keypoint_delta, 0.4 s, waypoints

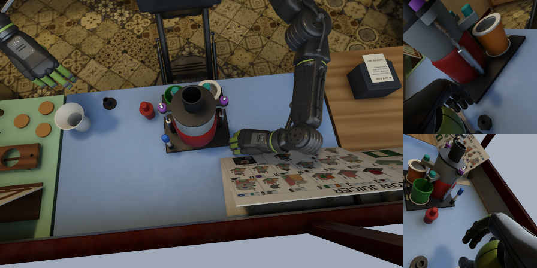R -384 501 315, 1 100 0, 74 -1 -68, 21, tips 15 29 124, 24 65 125, 6 65 125, -10 40 66, -21 39 59. L 137 686 172, 0 100 -1, 97 0 -23, 46, tips 15 -16 124, 21 -78 125, 4 -77 126, -13 -78 122, -28 -80 109. Base. Camera 1513, -2 96 29, 100 2 0

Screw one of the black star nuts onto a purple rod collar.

R500500500497499503503499497t500499501i500501500m500500500r500500500l500500500 L504511503505500499497501502t500501500i500500500m500499500r500500500l500500500 B500500500
